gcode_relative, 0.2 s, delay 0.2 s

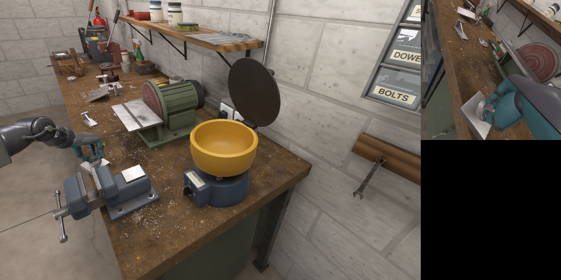R 687 -39 50, 6 -8 -100, 99 -14 7, 11, tips 15 34 122, 20 61 122, 4 60 123, -12 56 120, -28 58 108. Camera 176 -551 546, 81 12 -57, 17 -99 2

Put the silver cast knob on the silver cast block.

G91 G1 X0.0 Y0.0 Z0.0 A0.0 B0.0 C0.0 S14.4
M100 (thumb) -0.1 -1.1 0.2
M100 (index) 0.1 1.3 0.1
M100 (middle) 0.6 1.0 0.2
M100 (ring) 0.0 1.1 0.0
M100 (little) 0.0 1.1 -0.2
